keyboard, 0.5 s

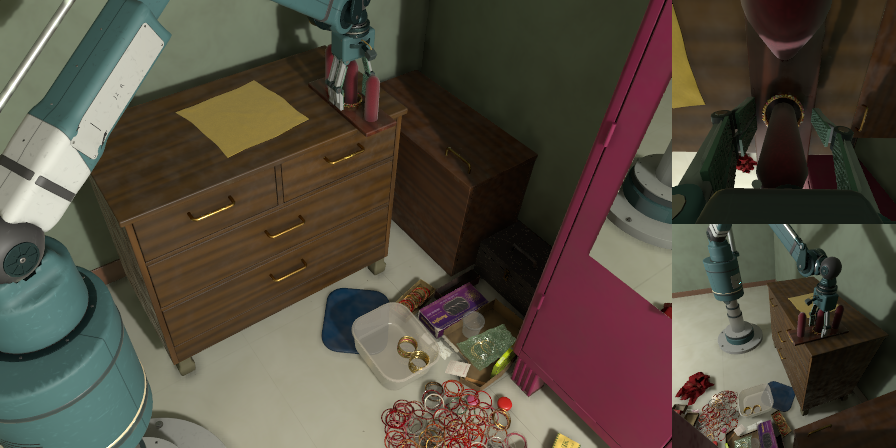R 52 987 1528, 0 100 0, 83 0 55, 95. Camera 1807, 0 71 70, 100 -1 0

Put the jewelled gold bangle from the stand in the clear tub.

> x35
